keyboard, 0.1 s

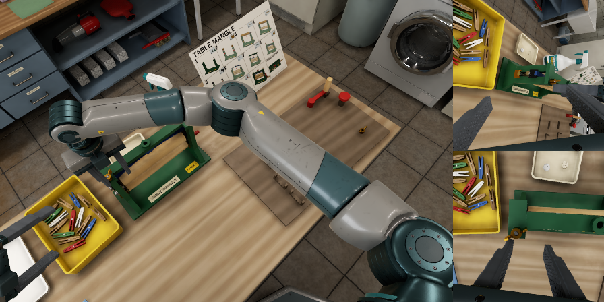R -335 728 336, 0 100 0, 80 0 60, 52. L -455 694 166, 25 62 74, 20 -79 58, 128. Base. Camera 994, -3 87 49, 100 4 0

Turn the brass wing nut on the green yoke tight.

R> a6 w12 q1
